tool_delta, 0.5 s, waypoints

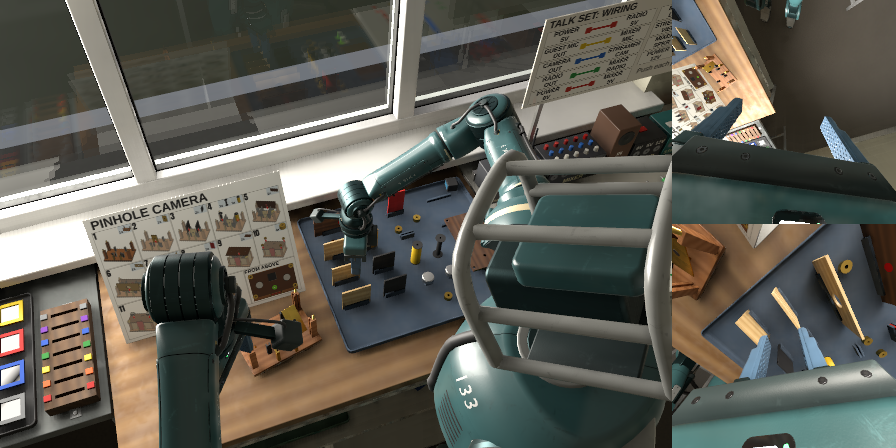R 27 1120 812, 2 100 1, 7 -1 100, 40. L -140 659 299, 0 100 0, -28 0 -96, 110. Base. Camera 1226, -1 77 63, 100 2 0

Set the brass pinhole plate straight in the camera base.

R593428488502495568500 L500500501 B500500500
